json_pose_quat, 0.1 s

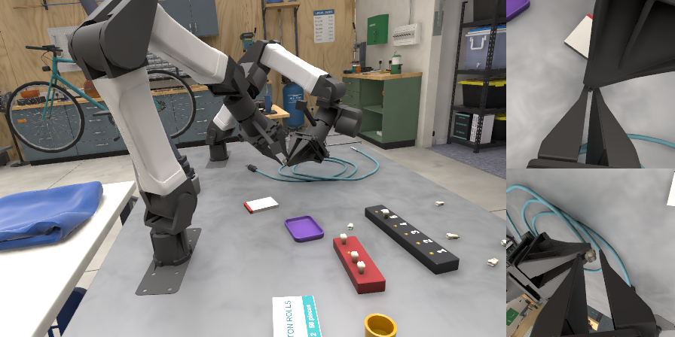R 280 -49 93, 39 44 -81, -78 -31 -55, 19. L 294 -34 80, -54 -50 -68, -73 68 7, 6. Camera 257 -786 326, -7 94 -32, 100 4 -9
{"right": {"position": [0.280, -0.049, 0.093], "rotation": [0.307, -0.807, 0.501, -0.054], "gripper": 0.019}, "left": {"position": [0.294, -0.034, 0.080], "rotation": [0.381, 0.375, -0.835, 0.131], "gripper": 0.006}}

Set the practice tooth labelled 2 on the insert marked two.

{"right": {"rotation": [0.306, -0.807, 0.502, -0.054], "gripper": 0.008}, "left": {"gripper": 0.002}}
